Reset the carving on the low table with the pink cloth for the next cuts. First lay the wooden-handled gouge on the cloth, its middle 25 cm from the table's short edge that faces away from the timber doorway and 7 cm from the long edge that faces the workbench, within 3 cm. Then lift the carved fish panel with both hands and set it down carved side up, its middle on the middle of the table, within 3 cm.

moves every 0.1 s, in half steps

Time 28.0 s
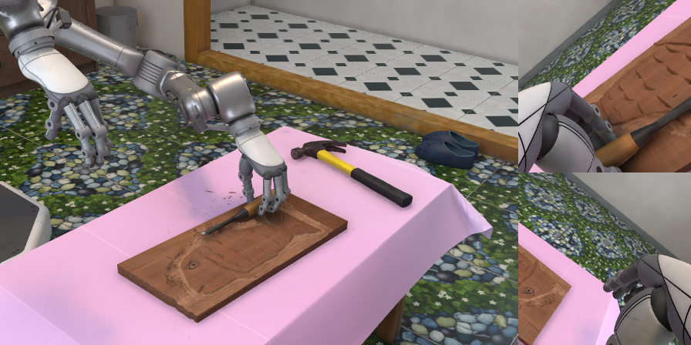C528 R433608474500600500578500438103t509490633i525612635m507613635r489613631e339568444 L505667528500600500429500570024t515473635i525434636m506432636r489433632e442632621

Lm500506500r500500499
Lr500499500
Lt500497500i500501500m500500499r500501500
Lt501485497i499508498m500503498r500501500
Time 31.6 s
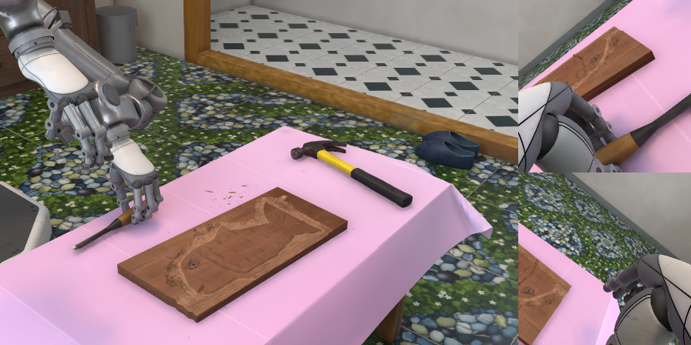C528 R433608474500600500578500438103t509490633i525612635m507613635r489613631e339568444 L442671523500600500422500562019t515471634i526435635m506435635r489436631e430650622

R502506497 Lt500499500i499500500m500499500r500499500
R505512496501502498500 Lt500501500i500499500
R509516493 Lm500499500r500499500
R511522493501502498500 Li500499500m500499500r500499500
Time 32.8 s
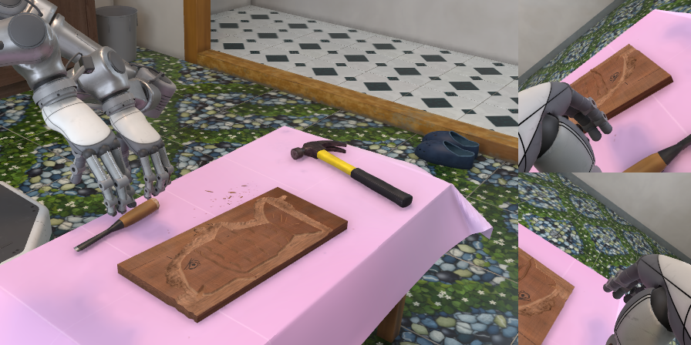C528 R443626468503600503575500434103t509490633i525612635m507613635r489613631e343579445 L448653524500600500422500563059t512488634i525413636m507412636r489412632e437641620

R520540486 L599476525497500501500t498511500i500489500m500489500r500488500
R520540486502504497500 L608492525497500501500t498511500i500489500m500489500r500489500
R520540486 L610498526497500501500t498511500i500489500m500489500r500489500
R520540486501502498500 L608500525497498501500t498511500i500489500m500489500r500489500
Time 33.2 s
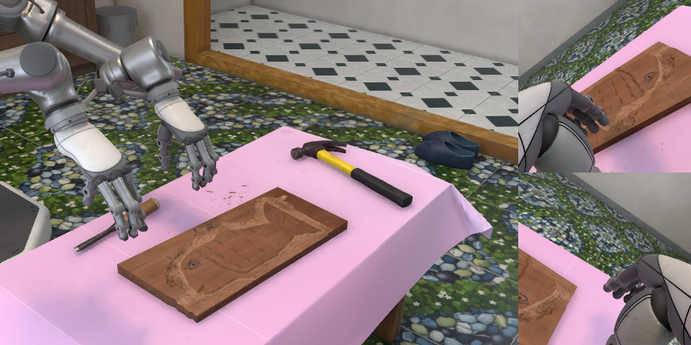C528 R447635465504600504574500432103t509490633i525612635m507613635r489613631e345584447 L469650529498600498422499563087t510502634i525398636m507398636r489398632e440635627

R519538488502502497500 L610500526496498500500t499508499m500489500r500490499
R516540489500504496500 L610498526i499495500r500492499
R514540488 L612498527496500500500i500496499
R516540489501502498500 L610498526i500497499r500498500
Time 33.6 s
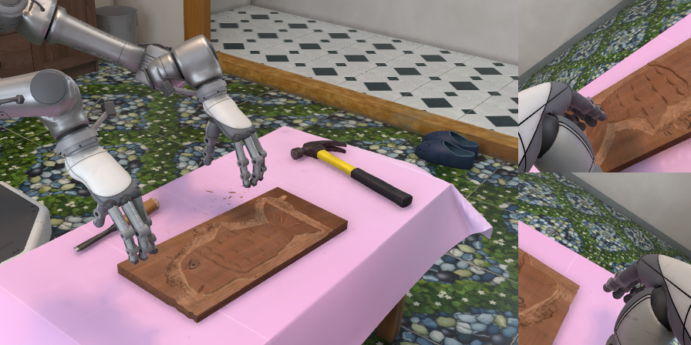C528 R451644463506600505572499431103t509490633i525612635m507613635r489613631e347589448 L492650534497600496422500563103t509510633i525389635m507388636r488387631e442630629

R516538489501502498500 L608498525
R512538491501502498500 L608498525498498499500
R511538490501502498500 L608498525496498500500
R510538492 L608500525
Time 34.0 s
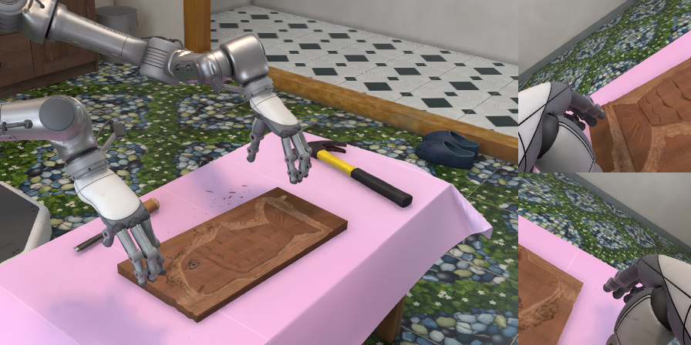C528 R455652460506600506571500430103t509490633i525612635m507613635r489613631e349593450 L514650539495600494422500562103t509510633i525387635m507387636r488386631e445624625

R508536495 L608504525497500498500
R505530496 L598518524
R505526496 L584536520498498499500
R504520498 L557550513
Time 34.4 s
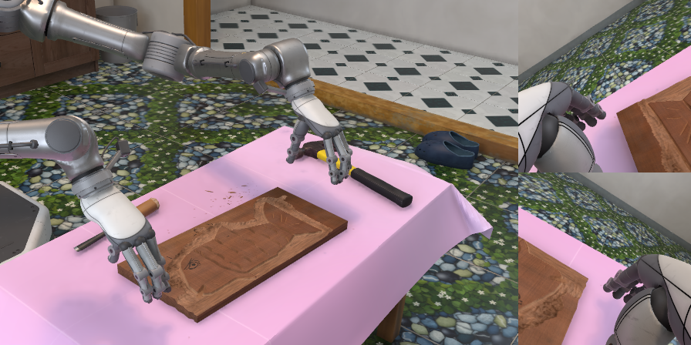C528 R456659459506600506571500430103t509490633i525612635m507613635r489613631e350597452 L534654544494600492422500562103t509510633i525387635m507387636r488386631e448618615

R501514498e505518508 L529550506
R498506499e500518504 L506536501
Re502510504 L498516499
hold
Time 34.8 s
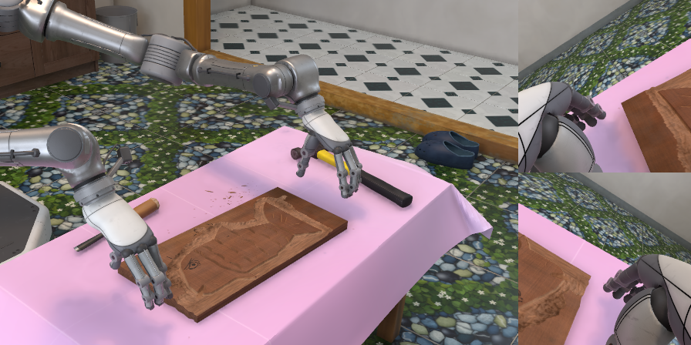C528 R457662459506600506571500430103t509490633i525612635m507613635r489613631e350599453 L539661545495600492421500562103t509510633i525387635m507387636r488386631e448619612

hold
hold
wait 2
R496496500
hold
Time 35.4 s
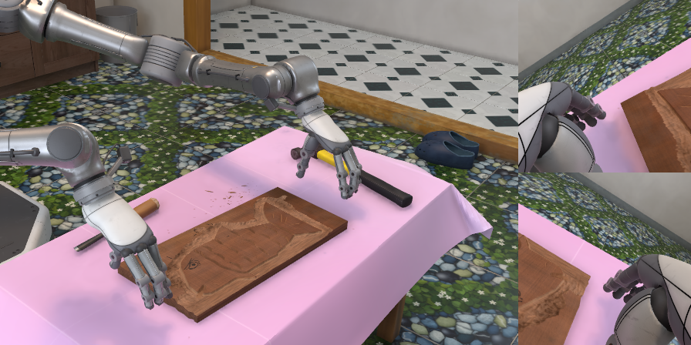C528 R456661459506600506571499430103t509490633i525612635m507613635r489613631e350599452 L539662545495600492421501562103t509510633i525387635m507387636r488386631e448619612

hold
hold
R501514503 L494512499
R502530504 L490528497
R504544505 L490542494
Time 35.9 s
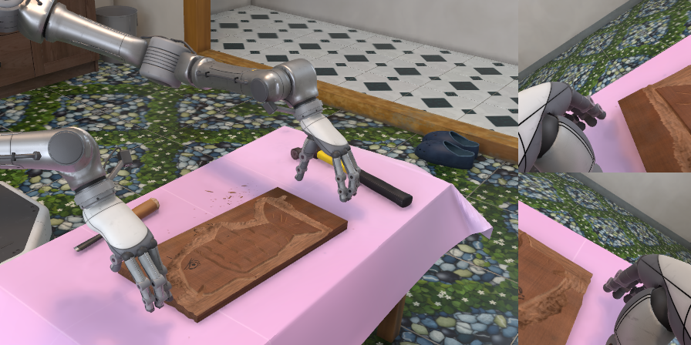C528 R457664460506600506571500430103t509490633i525612635m507613635r489613631e351601453 L538664544495600492421501562103t509510633i525387635m507387636r488386631e447621612

R505544508 L487540490
R508532514 L483528485
R512518519 L480516483
R515504521 L478504482
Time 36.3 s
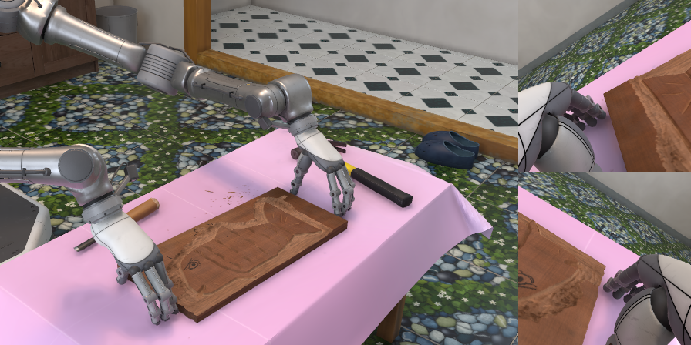C528 R459671462506600506571500430103t509490633i525612635m507613635r489613631e353604457 L535671542495600492421501562103t509510633i525387635m507387636r488386631e446625611

R514500520 L480498483
R514498520 L481496481
R514496523i503500500 L480498479
R513496522 L482498480i503501501
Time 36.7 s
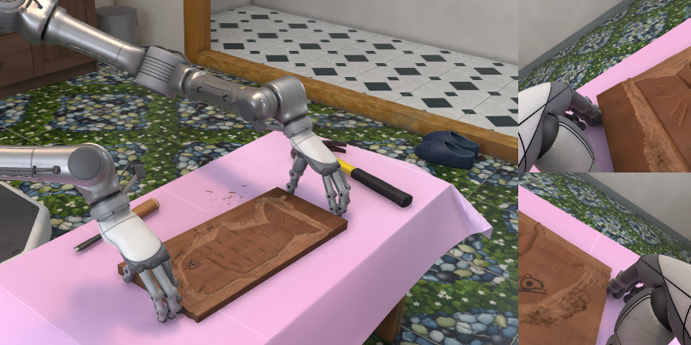C528 R461672464506600505571499430103t509489633i521612635m506613635r489613631e356604459 L533671540496600493421501562103t509510633i521386634m507387636r488386631e445627612

R512496523502500497500i504501500 Lt500501500
Li505502501
Rt500502501i507501500
Ri508501500 L485496479i507503501e500498493
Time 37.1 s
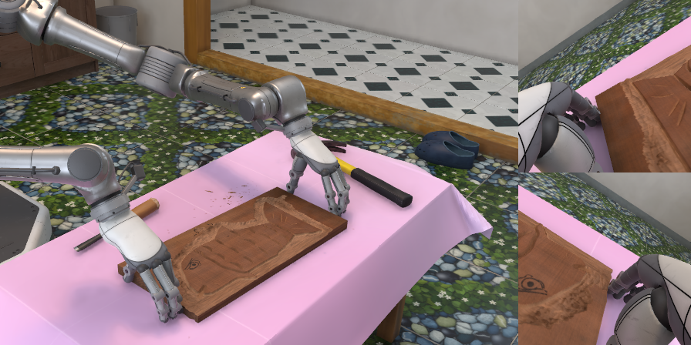C528 R461672464506600505572499430103t509488632i520612635m506613635r489613631e355604459 L533671540496600493422501562103t509510633i519386634m506387636r488386631e445627612

R510490522t500503501i509501500 L485492479
R509484524i509502500 L485486479i508503501
R511470525i508502500 L485472479i509502501
R512454523t500503501i508502500 L485456479i510502501
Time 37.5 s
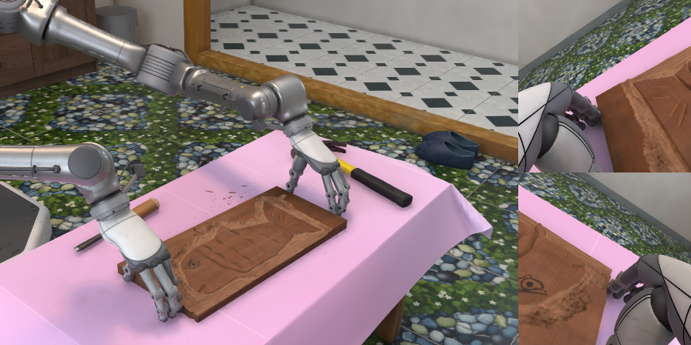C528 R461671464506600505571499430103t509489633i521611635m506613635r489613631e355603459 L533670540495600494422500562103t509511633i520388634m506388636r488386631e446625613

R512440523i509502499 L483442478i510503501
R512438523 L483442478497498501500i510505501
R512442523t501504501i510503499 L485446479i511506502
R512450523502502497500i511504499 L486454477t500499500i511508502
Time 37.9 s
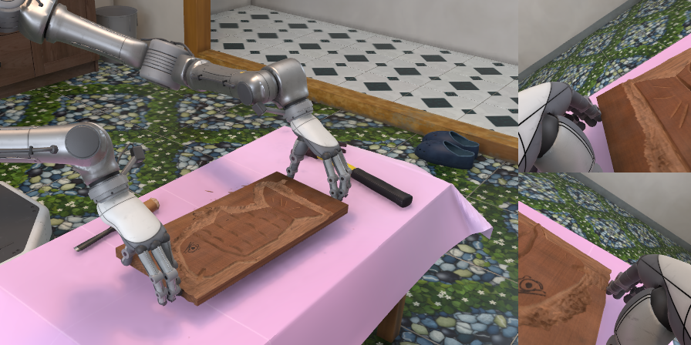C528 R461662464506600505571499430103t508488632i521610635m506613635r489613631e355598457 L533661540496600493421501561103t509512633i521389634m506387636r488386631e447622614

R512464523t501506502 L484468476
Ri512504499 Lt500498501i511510503
Ri512504499 Li511510503
R511486525i513504499 Lt500497501i512512503
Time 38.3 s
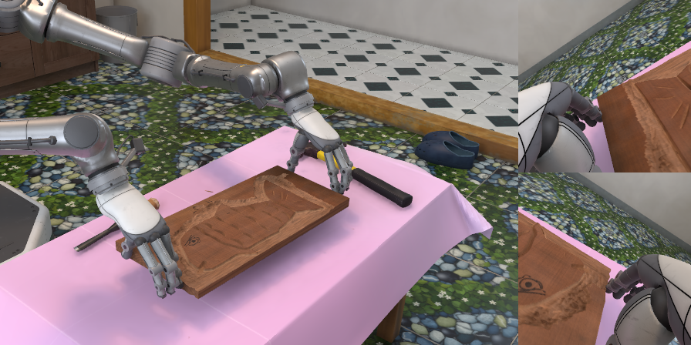C528 R461659463506600505571499429103t509489633i523612635m506613635r489613631e355597457 L533658540496600493420501561103t509512632i521390635m507387636r488386631e447621614

Li512512503
Ri513503499 Lt501496501i512512503
R512486526502500497500t501505501 Lt501495501i512513502
R516486531 L481492484499502502500i513513502
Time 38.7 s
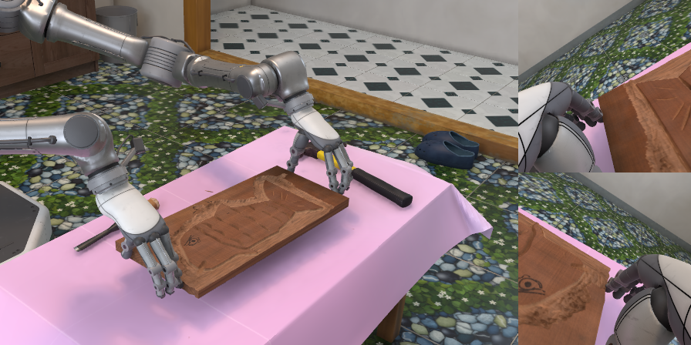C528 R461659463505600505570500429103t509490633i524613635m506613635r489613631e355597457 L533658540496600493420501560103t509512632i522392636m507387636r488386631e447621614

R521486543502498497500 L484490500499500502500t501494502i513512502
R527486560502496497500t500504501i512502499 L485490517499500502500t501493502i513511502
R531486572502494497500e536506545 L486492531496498502500i513512502
R534486579500494496500t500503501e537508550 L487492537496498502500t501493501
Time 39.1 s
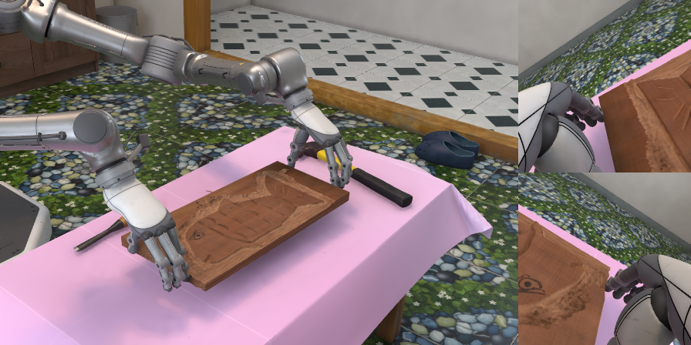C528 R463659469505600505572500430103t509491633i525613635m506613635r489613631e358597460 L534658548496600493418501557103t509511633i524391636m507387636r488386631e447622620

R536486580502494497500 L486492538497498501500t501494501
R538488581503494495500t500503501 L487490537497498501500t501495500
R535494582503494495500 L487494537497496501500t501495501
R532502575503494495500 L487502530496496502500
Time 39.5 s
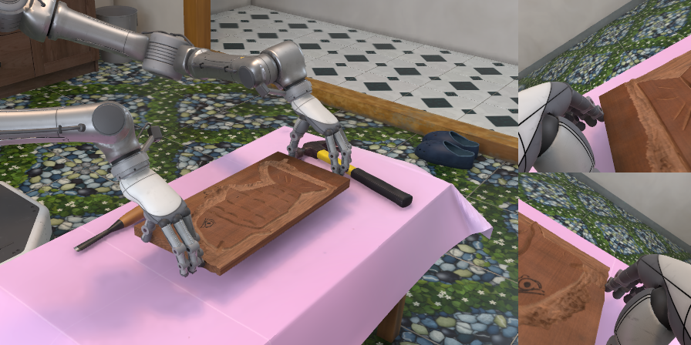C528 R468660479505600505574500433103t509490633i525612635m506613635r489613631e362598467 L535658561497600493415501553103t509510632i525391636m507387636r488386631e445622630

R526514562 L486516520i512513502
R520524549 L485528505496500502500t501494502
R515530537502500497500 L485538491
R512526531 L484536481t501495501
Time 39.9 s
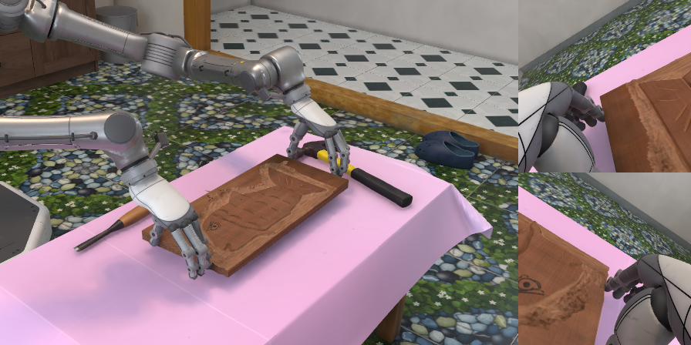C528 R470666484505600505576500435103t509490633i526612635m506613635r489613631e365601471 L536664567497600493413501550103t509511632i525392636m507387636r488386631e443625634

R511516528 L484528476
R509508528t500503500i510502499 L484518476
R509504528 L485512475
R509500528 L484510476
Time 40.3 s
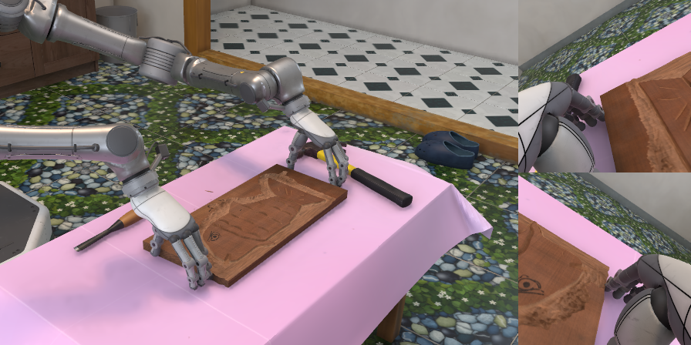C528 R470672484505600505576499435103t509491633i526613635m506613635r489613631e365604472 L535670568497600493413501550103t509509633i526391636m507387636r488386631e442627633

R511494528
Rt500503501i509502499 Li510512502
Rt501504501
Li509512502
hold
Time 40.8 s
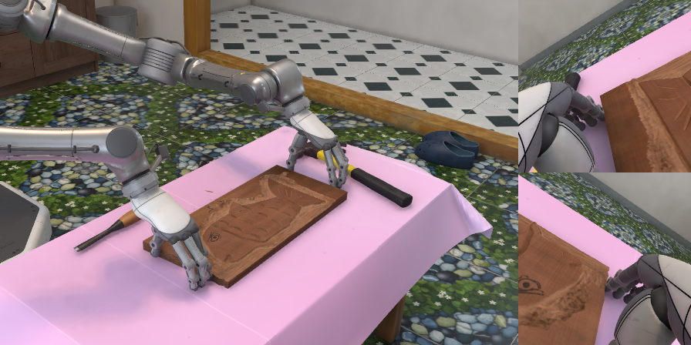C528 R470672484505600505576499435103t509490633i526612635m506613635r489613631e365604473 L535671568496600493413501550103t509509633i526391636m507387636r488386631e442627633

R507492523 L487500478
R503492518 L491498483
R500494512i508503499 L496498491
R497494505 L499498497i508512502
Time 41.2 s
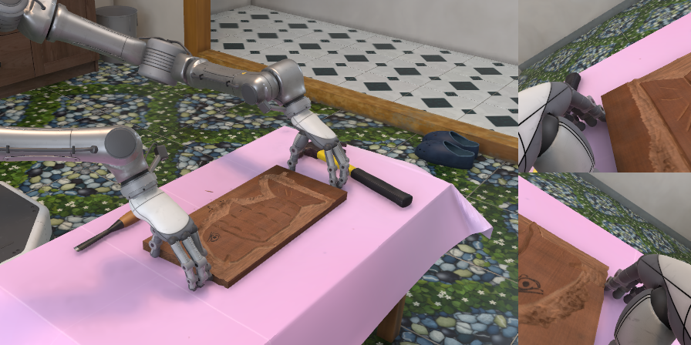C528 R470672484506600506576500434103t509492633i527613635m506613635r489613631e365604472 L536671568496600492413501550099t509506633i528394636m507387636r488386631e442627633

R492490498 L502496504i507511502
R490486489i506501499 L507490509t500502500i505510502
R489470487t500501500i504501499 L507474511t499504500i503506501
R492448490t500497500i503501499 L504448509i500503501
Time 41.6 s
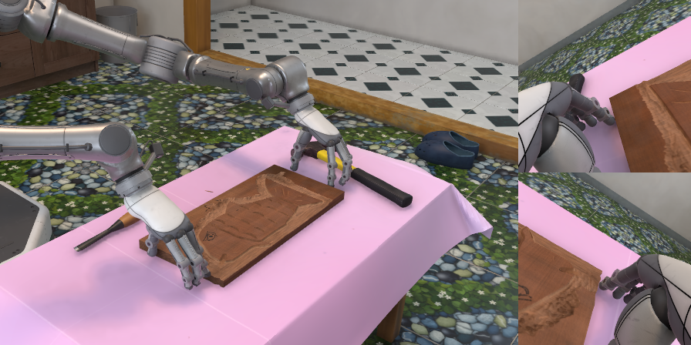C528 R468668482506600506576499434101t509494633i532611635m506613635r489613631e363603469 L538668570496600491414501551097t509509633i533403638m507387636r488386631e443626633

R488428497t499496500i497503499 L498428511i496493499
R482420503i494503499e492466479 L491418515i493486497
R470420508t500499500i493503499e484468472 L485418526i495486497
R458424512 L477422538i496491498
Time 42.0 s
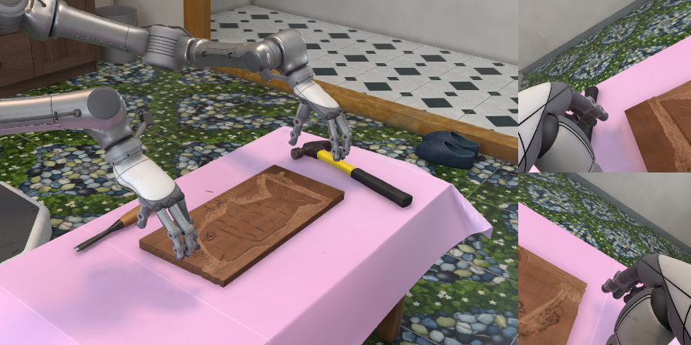C528 R464653482507600506576499435103t509490633i526610636m506613635r489613631e360596463 L536653574496600491414501552103t509510633i527389635m507387636r488386631e444620638

R456434511 L476432539
R464450509 L479452532i498499500
R478470506 L487470518
R489486503 L493486508502500501500
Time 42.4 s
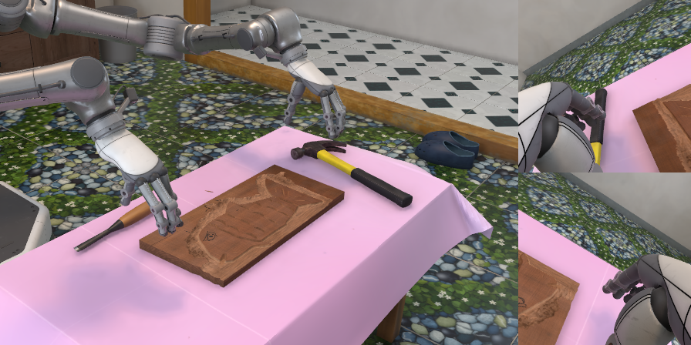C528 R458644484507600506576499435103t509490633i525610636m506613635r489613631e357590458 L533644579496600491414501552103t509510633i525388635m507387636r488386631e443616645

hold
hold
hold
hold
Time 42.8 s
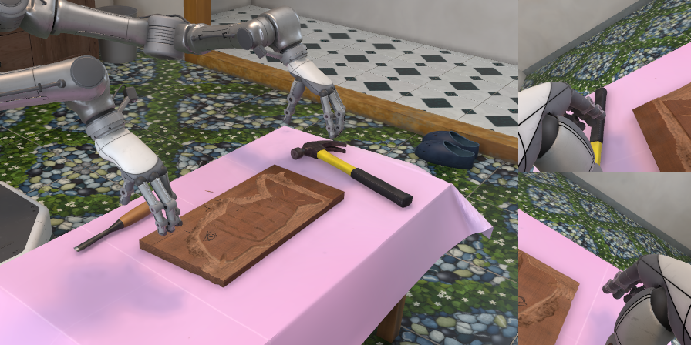C528 R458644484507600506576499435103t509490633i525610636m506613635r489613631e356589458 L533644579496600492414501552103t509510633i525388635m507387636r488386631e443616645

hold
hold
hold
hold
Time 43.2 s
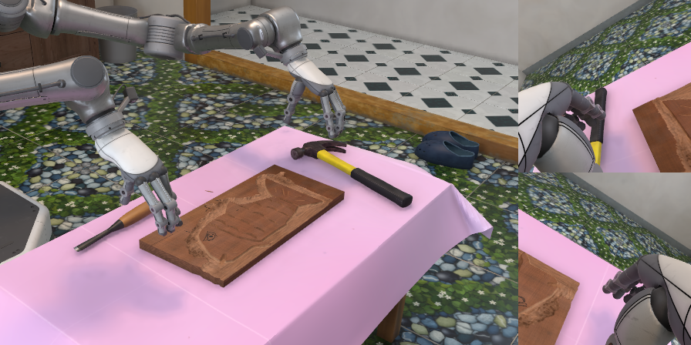C528 R458644484506600506576499435103t509490633i525610636m506613635r489613631e356589458 L533644579496600492414501552103t509510633i525388635m507387636r488386631e443616645

done
